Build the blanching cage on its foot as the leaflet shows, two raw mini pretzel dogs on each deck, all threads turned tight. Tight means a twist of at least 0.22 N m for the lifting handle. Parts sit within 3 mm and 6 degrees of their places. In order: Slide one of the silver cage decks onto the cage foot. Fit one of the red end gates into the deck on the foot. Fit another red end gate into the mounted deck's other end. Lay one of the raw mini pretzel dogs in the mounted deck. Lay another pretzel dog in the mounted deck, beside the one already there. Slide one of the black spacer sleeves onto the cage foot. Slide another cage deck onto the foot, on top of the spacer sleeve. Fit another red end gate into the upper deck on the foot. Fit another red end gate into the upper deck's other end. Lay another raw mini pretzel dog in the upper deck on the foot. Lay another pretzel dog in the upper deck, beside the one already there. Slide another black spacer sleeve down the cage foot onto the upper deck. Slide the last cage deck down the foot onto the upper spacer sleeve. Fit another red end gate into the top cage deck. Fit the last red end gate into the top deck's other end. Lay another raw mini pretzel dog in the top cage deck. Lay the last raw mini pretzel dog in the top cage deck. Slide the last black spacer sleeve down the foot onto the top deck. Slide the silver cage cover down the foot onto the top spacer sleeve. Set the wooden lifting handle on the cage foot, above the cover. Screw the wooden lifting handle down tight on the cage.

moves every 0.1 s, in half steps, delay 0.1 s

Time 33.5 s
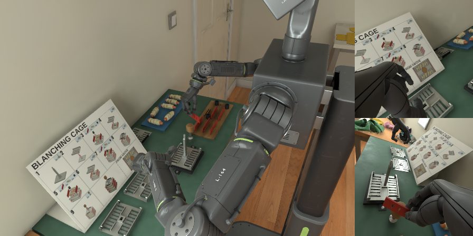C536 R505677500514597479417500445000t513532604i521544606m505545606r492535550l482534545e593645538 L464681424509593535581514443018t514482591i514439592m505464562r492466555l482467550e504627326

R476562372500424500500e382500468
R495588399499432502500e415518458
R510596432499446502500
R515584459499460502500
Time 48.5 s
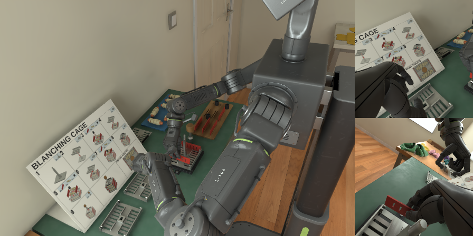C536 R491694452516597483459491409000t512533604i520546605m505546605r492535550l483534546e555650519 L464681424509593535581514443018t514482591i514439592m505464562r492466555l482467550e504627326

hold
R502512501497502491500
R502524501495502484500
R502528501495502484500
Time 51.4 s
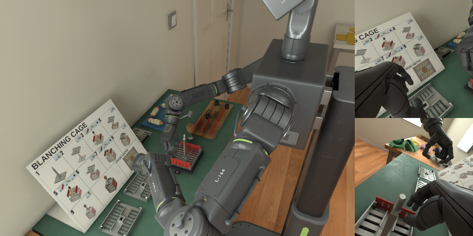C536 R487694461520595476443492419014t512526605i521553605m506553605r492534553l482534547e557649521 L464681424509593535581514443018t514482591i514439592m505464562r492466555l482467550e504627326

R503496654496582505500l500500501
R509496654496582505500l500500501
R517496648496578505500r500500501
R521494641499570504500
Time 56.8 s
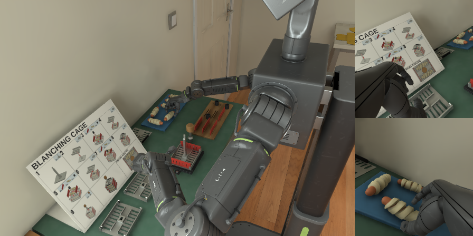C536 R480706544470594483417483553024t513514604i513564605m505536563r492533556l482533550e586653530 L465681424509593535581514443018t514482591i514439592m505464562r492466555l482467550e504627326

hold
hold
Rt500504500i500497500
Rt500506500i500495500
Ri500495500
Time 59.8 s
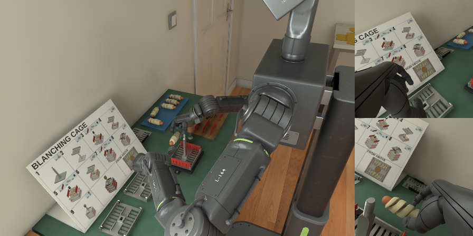C536 R490692479472594480411482542013t513522604i513556605m505537553r491535548l482535543e591669509 L464681424509593535581514443018t514482591i514439592m505464562r492466555l482467550e504627326

R512518470
R506506489
hold
hold
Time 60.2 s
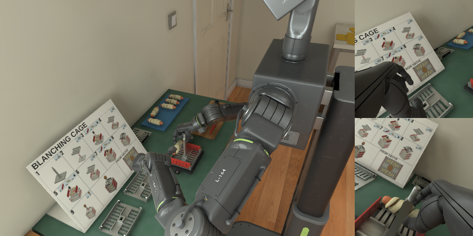C536 R492695471472594480411482542013t513522604i513556605m505537553r491535548l482535543e593671504 L464681424509593535581514443018t514482591i514439592m505464562r492466555l482467550e504627326

hold
R505516497t500509498i502491498r500501499
R508534496498502499500t499507498i501493498
R508544496t500506499i501494499r500501500
R505542497t500505499i500495499m500500501r500500501l500500501
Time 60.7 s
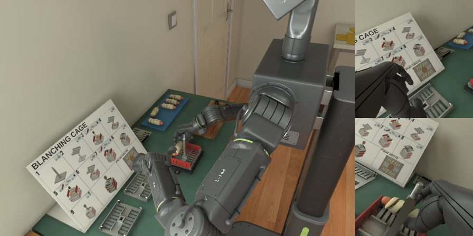C536 R492697471472594479411483542013t512522604i513557605m505537553r491536547l482535543e593671504 L464681424509593535581514443018t514482591i514439592m505464562r492466555l482467550e504627326

R504528499m500500502r500500502l500500502
Rt501504499r500499502
Ri501496499m500500502l501499502
Rm500500502r500499501
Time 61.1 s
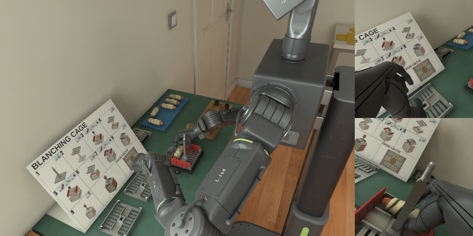C536 R493703471472594479411483543013t512521604i513557605m505537555r491536549l482535544e595672502 L464681424509593535581514443018t514482591i514439592m505464562r492466555l482467550e504627326

Rr500500501
Ri500496499r500500501l500500501
Rt500503500m500500501
Rr500500501
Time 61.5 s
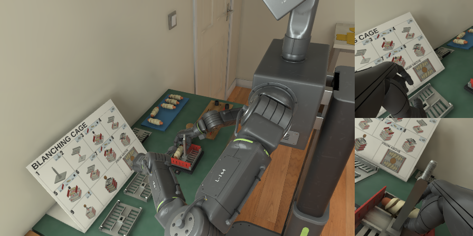C536 R493703471472594479411483543013t512521604i513557605m505537556r492535550l482534546e595672502 L464681424509593535581514443018t514482591i514439592m505464562r492466555l482467550e504627326

hold
R501498503m500500501
hold
hold
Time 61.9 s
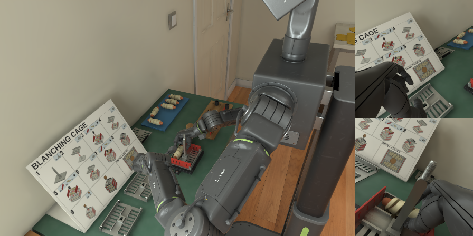C536 R493703471472594479411483543013t512521605i513557605m505537557r492535551l482534546e595672502 L464681424509593535581514443018t514482591i514439592m505464562r492466555l482467550e504627326

hold
Ri500497499
Rt500501500i500499500
Rt500499500i500501500
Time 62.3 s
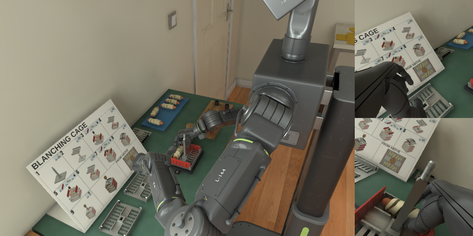C536 R492703471472594479411483543014t512521605i513557605m505537558r492535551l482534546e595672502 L464681424509593535581514443018t514482591i514439592m505464562r492466555l482467550e504627326

Rt500499500i500501500
Rt500498500i500502500
Rt500497500i500503500
Rt500495500
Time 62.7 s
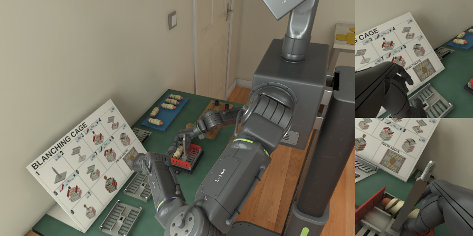C536 R492703471472594479411483543015t512520605i513559605m505537558r492535551l482534546e595672502 L464681424509593535581514443018t514482591i514439592m505464562r492466555l482467550e504627326

Rt500495500
Rt500496500
Rt500497500
R502498501
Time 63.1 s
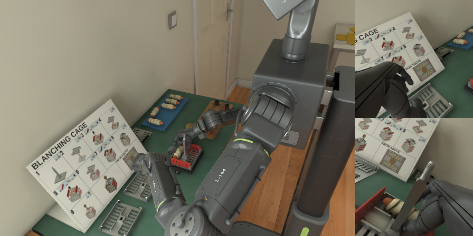C536 R492703471472594479411483543021t512516604i513562605m505537558r492535551l482534546e595672502 L464681424509593535581514443018t514482591i514439592m505464562r492466555l482467550e504627326

R502490501
R501478503t500498500e493496508
R498464514500506500500m500500501r500500501l500500501e487496513
R492456531499514497500t500501500m500500503r500499502l500499502
R481458565497530495500m500500503r500499503
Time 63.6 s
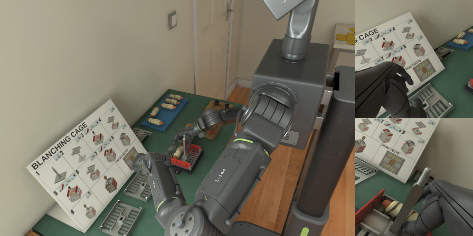C536 R492700471472594479411483543023t512514604i513562605m505537558r492535551l482534546e594671503 L464681424509593535581514443018t514482591i514439592m505464562r492466555l482467550e504627326

R470466598494544492500i500501500m500500503l501499502
R466476626491560489500t500501500r500500502
R470486639489570488500l500500501
R479492649487578487500m500500501l500500501e454498492
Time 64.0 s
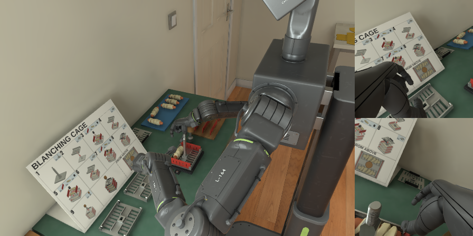C536 R488695484472594482421488560022t512515604i513563605m505537561r492534554l482533549e590671504 L464681424509593535581514443018t514482591i514439592m505464562r492466555l482467550e504627326

R489494650487580489500e456500479
R501492647486576491500e457514431
R511494640488568492500e453520392
R524500619490554492500e458518396
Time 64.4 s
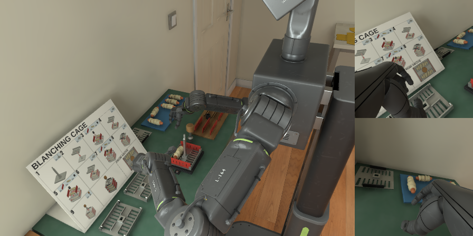C536 R485693507471595486451498587021t512516604i513563605m505537562r492534555l482533550e583671500 L464681424509593535581514443018t514482591i514439592m505464562r492466555l482467550e504627326

R530504596494540494500e467508428
R524506562497524497500e481502462
hold
hold
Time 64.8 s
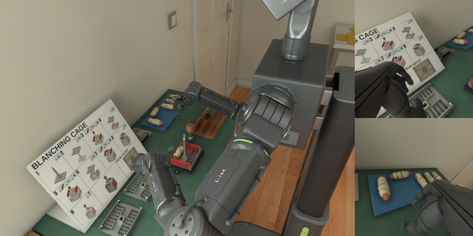C536 R488693523471595488474504597021t512516604i513563605m505537562r492534555l482533550e578673487 L464681424509593535581514443018t514482591i514439592m505464562r492466555l482467550e504627326

R504500506
hold
hold
R500496500
R487488496499496504500e492496510
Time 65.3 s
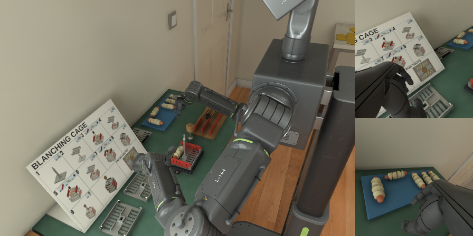C536 R488693525470595489476504597021t512516604i513563605m505537562r492534555l482533550e577673487 L464681424509593535581514443018t514482591i514439592m505464562r492466555l482467550e504627326

R464470486499490510500e482492524
R435448475499482516500e469484545
R407424462501472523500e456474566
R389404445500464527500e443460586
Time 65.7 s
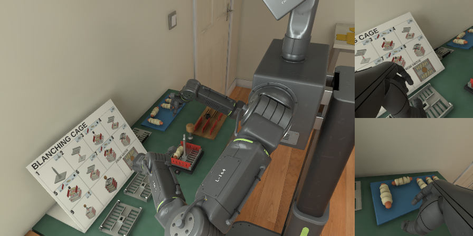C536 R482689523466593487471503596021t512516604i513563605m505537562r492534555l482533550e575672489 L464681424509593535581514443018t514482591i514439592m505464562r492466555l482467550e504627326

R382392435500456527500e434442605
R387388428496452524500e430422620
R402394433496452518500e430400633
R424408448493456508500e436378639
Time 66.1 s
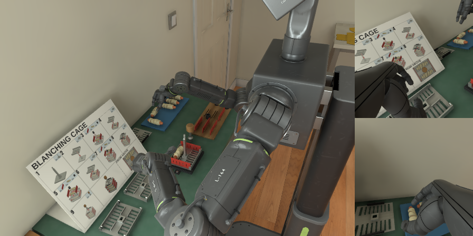C536 R463672512458588479450497587021t512516604i513563605m505537562r492534555l482533550e566665504 L464681424509593535581514443018t514482591i514439592m505464562r492466555l482467550e504627326

R452426472492466498500e446358640
R477448495490480486500e457342631
R500470513488498477500e466338611
R518490529486516472500e474342588
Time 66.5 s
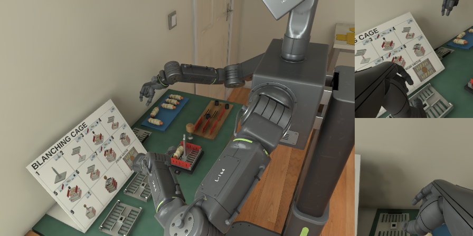C536 R454661506463588469436500576021t512516604i513563605m505537562r492534555l482533550e556645525 L464681424509593535581514443018t514482591i514439592m505464562r492466555l482467550e504627326

R534506551488534471500e482344570
R547512581491550470500e490350556
R560512614495564471500e502354547
R571504643495574475500e516360541
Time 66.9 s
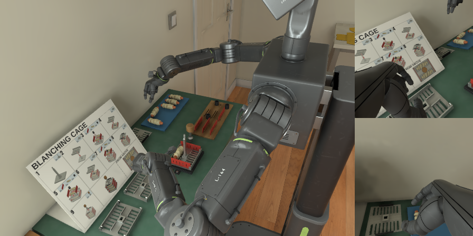C536 R459663513471591470451513586021t512516604i513563605m505537562r492534555l482533550e553621537 L464681424509593535581514443018t514482591i514439592m505464562r492466555l482467550e504627326

R581494659498580480500e523372533
R589484666499582485500e531386527 Le499502502
R591478660501580490500e536402520
R590476645502574494500e533418515
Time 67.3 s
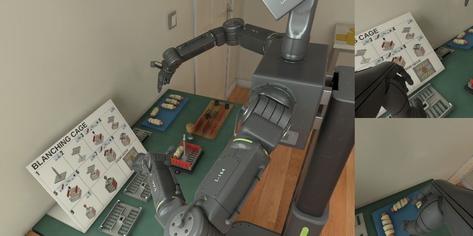C536 R470662537470593480491518598021t512516604i513563605m505537562r492534555l482533550e556601543 L464681424509593535581514443018t514482591i514439592m505464562r492466555l482467550e504627326

R584474624501566498500e532430510
R572476601502556501500e527444507
R556480575502544501500e520458502
R537486548502528501500e510478501
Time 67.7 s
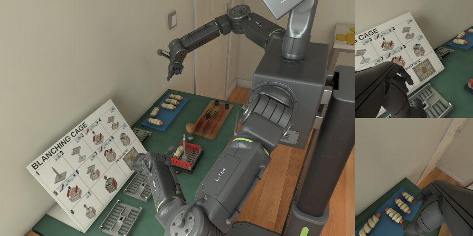C536 R483659557466593491525518595021t512516604i513563605m505537562r492534555l482533550e562589546 L465681424509593535581514443018t514482591i514439592m505464562r492466555l482467550e504627326

R522492524501516498500e503488499
hold
hold
hold
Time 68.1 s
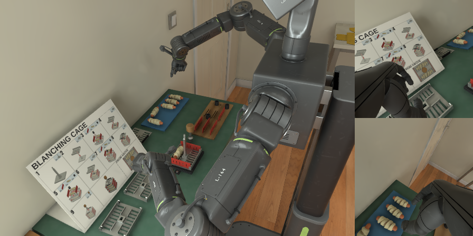C536 R486658562465594495534518592021t512516604i513563605m505537562r492534555l482533550e564586546 L464681424509593535581514443018t514482591i514439592m505464562r492466555l482467550e504627326

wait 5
R503536499t500498500i500501500
R503572499
R503610499i500501500
R503626499
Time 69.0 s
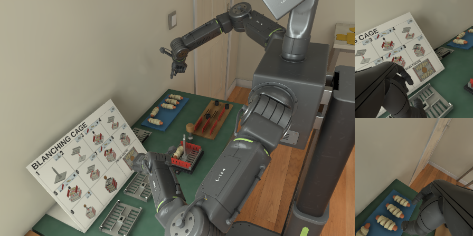C536 R486662561466594495534517592023t512515604i513563605m505537562r492534555l482533550e563588546 L465681424509593535581514443018t514482591i514439592m505464562r492466555l482467550e504627326

R503634499e473584491 Le500502500
R505632497e480594489
R505618497501500503500e481592488
R505600497e486572485
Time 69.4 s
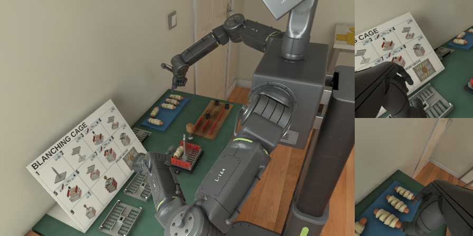C536 R486682562466594495535517592024t512514604i513564605m505537562r492534555l482533550e559600545 L464681424509593535581514443018t514482591i514439592m505464562r492466555l482467550e504627326

R504566499
R503536499
hold
hold
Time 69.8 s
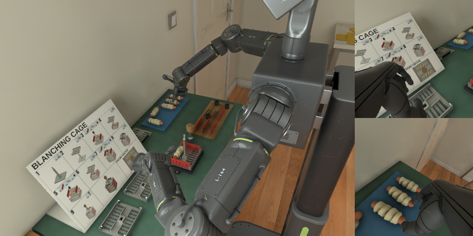C536 R486695561465594495535517592024t512514604i513564605m505537562r492534555l482533550e557609543 L464681424509593535581514443018t514482591i514439592m505464562r492466555l482467550e504627326

hold
hold
R479516501
R459534504
R455546502
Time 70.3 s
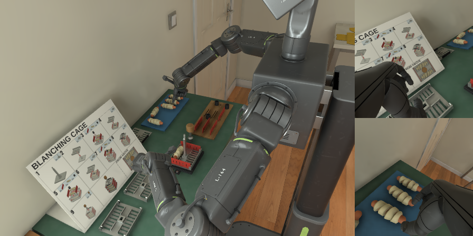C536 R486696561465594496535517592024t512514604i513564605m505537562r492534555l482533550e556610542 L465681424509593535581514443018t514482591i514439592m505464562r492466555l482467550e504627326

R468546500500500500500
R485542499
R498536499
R503524499
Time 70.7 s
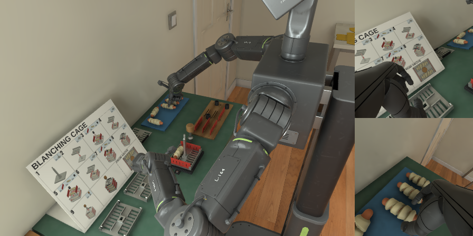C536 R479703562466594495535517592024t512514604i513564605m505537562r492534555l482533550e550616537 L464681424509593535581514443018t514482591i514439592m505464562r492466555l482467550e504627326

hold
R502504501
hold
hold
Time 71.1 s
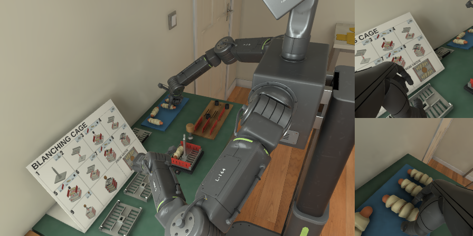C536 R479706562465594495535517592024t512514604i513564605m505537562r492534555l482533550e549619535 L464681424509593535581514443018t514482591i514439592m505464562r492466555l482467550e504627326

hold
Rt500503500i500497500
Rt500506500i500495500
hold
Rt500505500i500495500
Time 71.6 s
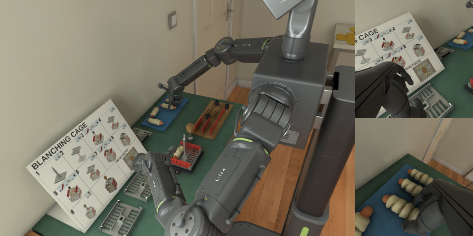C536 R479706562465594495535517592018t512518604i513561605m505537562r492534555l482533550e549619535 L464681424509593535581514443018t514482591i514439592m505464562r492466555l482467550e504627326

Rt500504500i500495500
Rt501500500i500499500
Rt501504499i501496499m500500499
Rt501509498i501491498m500500497r500500498l500501498
R503496499t500512497i501488497l501500498
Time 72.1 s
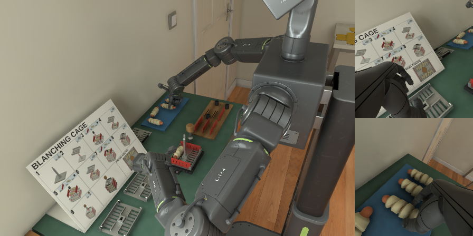C536 R479706562465594495535517592015t513520604i513558605m505537562r492534555l482533550e549619535 L464681424509593535581514443018t514482591i514439592m505464562r492466555l482467550e504627326

R504478495i501489497m500500497r500500498l501500498
R510456489t501513497i502488497m500500497r500500498l501500498e511464518
R524430464500492500500r500500498e530440537
R542412436500482500500m500500497r500500498l500500498e547422549
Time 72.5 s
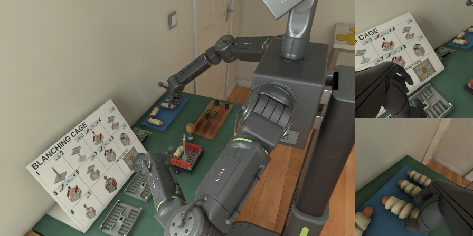C536 R480703561465594496534517592014t512521604i513557605m505537558r492534552l483533547e550617536 L464681424509593535581514443018t514482591i514439592m505464562r492466555l482467550e504627326

R561408404498462499500r500500498l500500498
R574412383498444499500e591442557
R579422368498428499500m500500498r500500498l500500498
R579432360498418499500
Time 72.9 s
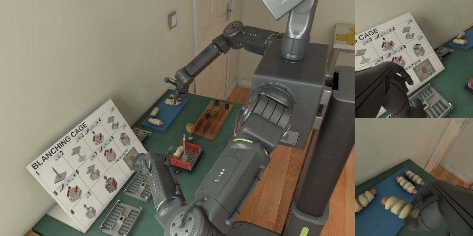C536 R488689547467594489515517597013t512521604i514557605m505537555r492534550l482533545e559605545 L464681424509593535581514443018t514482591i514439592m505464562r492466555l482467550e504627326

R575444352498412499500
R573456345498408499500i501489497m500501498r500501498l500501499
R571468340498406499500e538484512
R568478337498404499500e522498505
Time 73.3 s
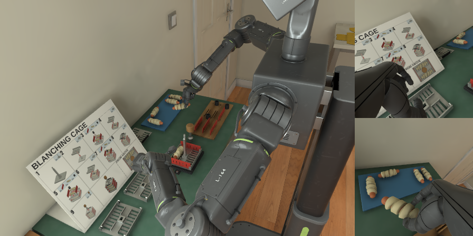C536 R500681523476594475470517594014t512521604i514557605m505538553r492534548l482534543e572601550 L465681424509593535581514443018t514482591i514439592m505464562r492466555l482467550e504627326

R564492336498406499500e503514499
R556504333498408499500e479522493
R545520329498414499500t503512497r499501499l500501500e445534480
R534534330498422499500e414536466
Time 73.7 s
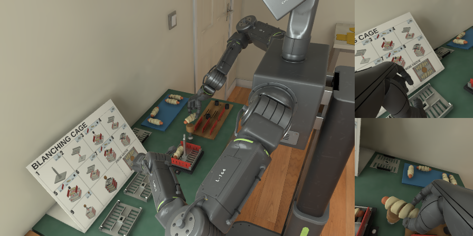C536 R510680498491594467429517568014t512521604i513557605m505538552r492535547l482534543e574602551 L465681424509593535581514443018t514482591i514439592m505464562r492466555l482467550e504627326

R514554339498442499500e391554448
R496568351498462499500e385570433
R475572383497480501500e399572429
R465566413497490501500
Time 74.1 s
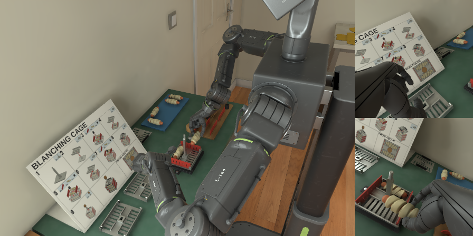C536 R512688474502594466412518544014t514521604i513557605m505538552r491536547l482535543e559609544 L464681424509593535581514443018t514482591i514439592m505464562r492466555l482467550e504627326

R472544449
R485524474
hold
Rt500512497r500501500
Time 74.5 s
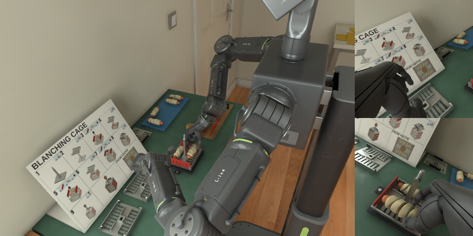C536 R507695465502594465410518541014t514521604i513557605m505538552r491536547l482535543e549617536 L464681424509593535581514443018t514482591i514439592m505464562r492466555l482467550e504627326

hold
hold
hold
R500518500500504500500t501511498i501490498
